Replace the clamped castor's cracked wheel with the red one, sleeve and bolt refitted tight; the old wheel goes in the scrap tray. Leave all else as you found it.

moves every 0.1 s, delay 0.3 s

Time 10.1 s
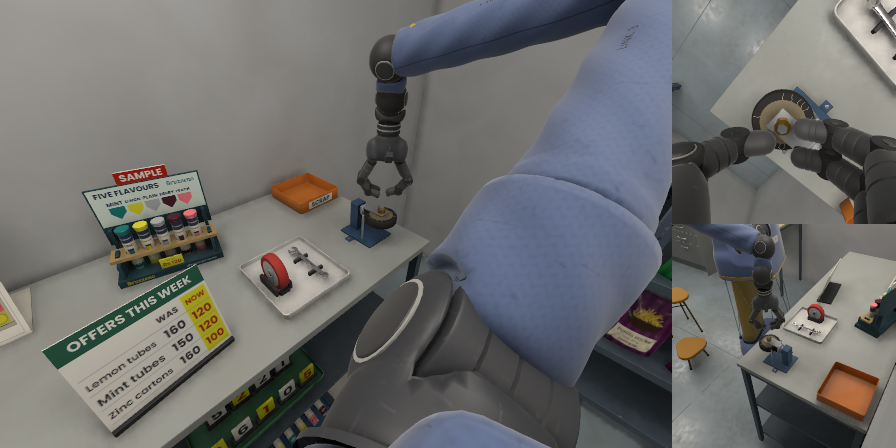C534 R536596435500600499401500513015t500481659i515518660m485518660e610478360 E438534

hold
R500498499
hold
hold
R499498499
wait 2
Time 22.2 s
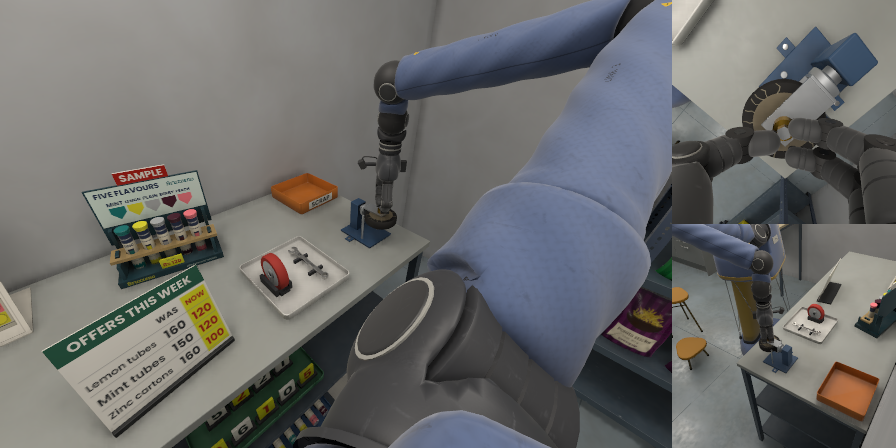C534 R538609438499600500513500599005t500485659i515513661m485512660e615492366 E438534

R499498499500486500500t500510495i500491495m500496496
R499498501500466500500t500507497i500493497m500498499
R499498502500455500500i500491496m500499500e489488502
R498498503500452500500t500507496
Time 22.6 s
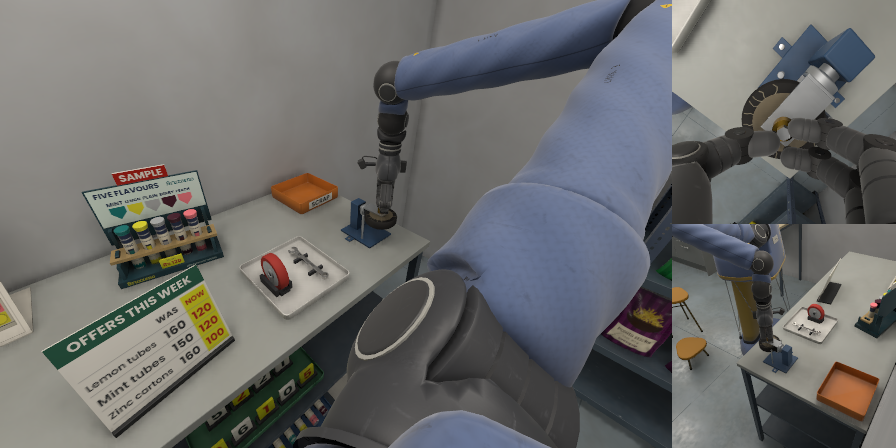C534 R538609438499600500515500599003t500485658i515513660m485507658e615492366 E438534

R498498503500452500500
R497499502500451500500i500492496
R497499502500451500500
R496499501500450501500t500506496
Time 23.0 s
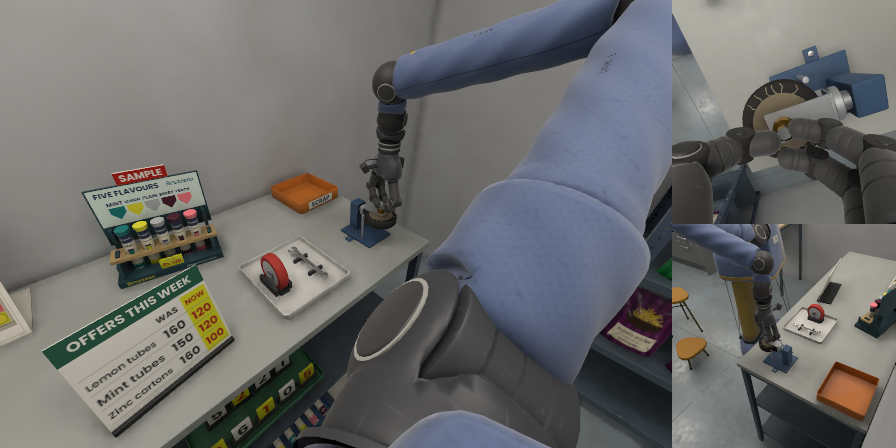C534 R537609439500600500457500590002t500485659i515513661m485505657e611487366 E438534

R496499501500450501500
R495499500500450500500i500493496
R495498500500450500500e485485501
R495499499500450500500e485485500
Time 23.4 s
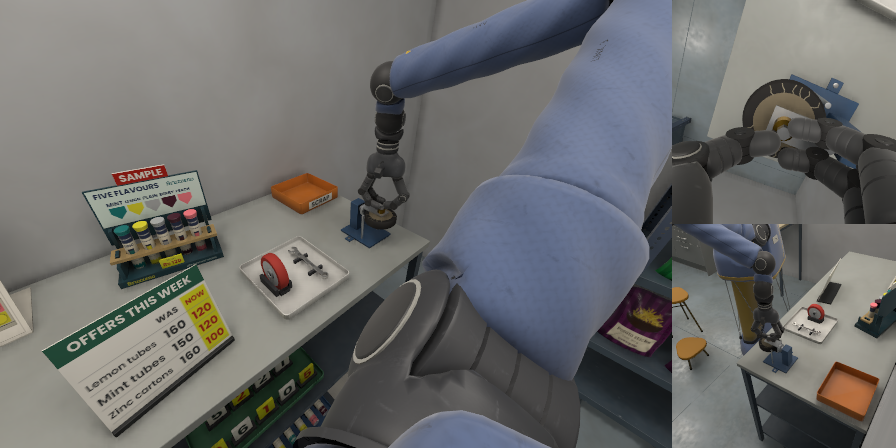C534 R536609440500600500407500538002t500485659i515513661m485505657e607481366 E438534

R496499498500450500500e486486500
R496498497500450501500e487487500
R496498497500450501500
R497499496500450500500
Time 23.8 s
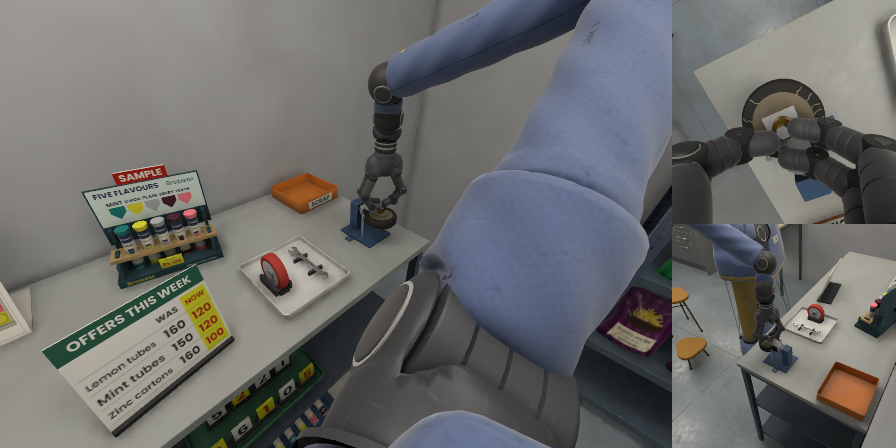C534 R535608440500600500407500464002t500484659i515512661m485505657e601474365 E438534

R498499496500450500500
R498498496500451501500
R499498496500450501500
R500498496500450500500
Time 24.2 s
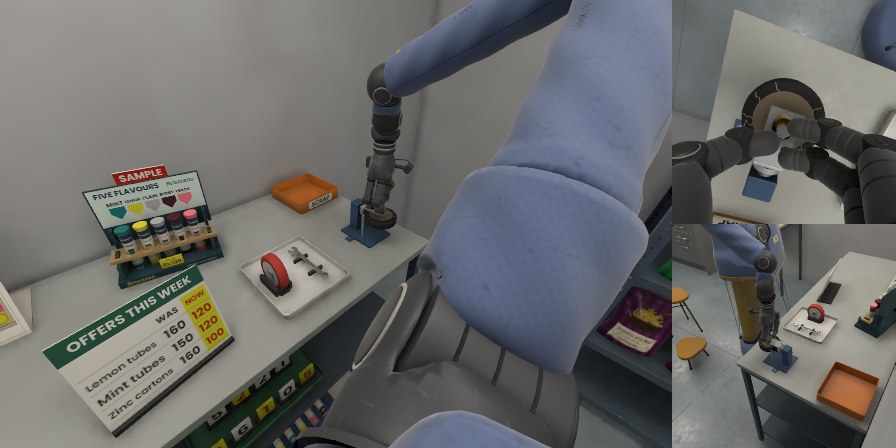C534 R534609439500600500456500410002t500484659i515512661m485505657e595467363 E438534

R501498496500450500500e481486498
R501499496500450500500e481486498
R502499496500450500500e482487499
R502498497500450501500e483489499
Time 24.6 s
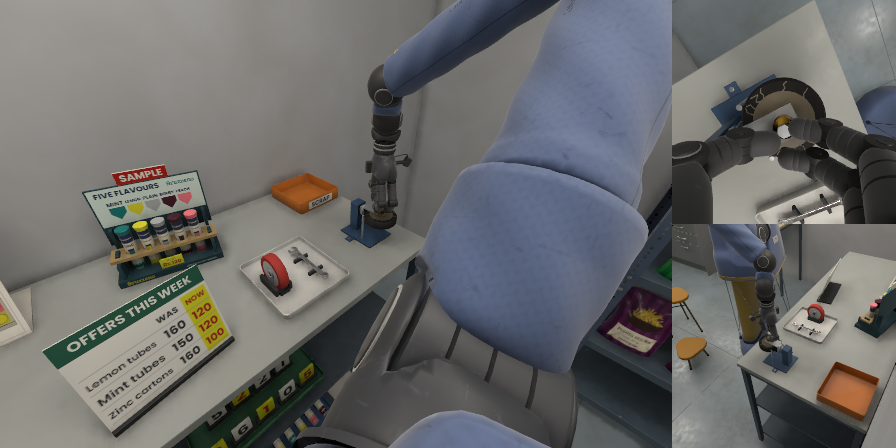C534 R534609438500600500529500404002t500485658i515513661m485505657e589461361 E438534

R503498498500450501500
R503499498500450500500
R503499499500450500500
R503499500500452500500t500504498i500493497
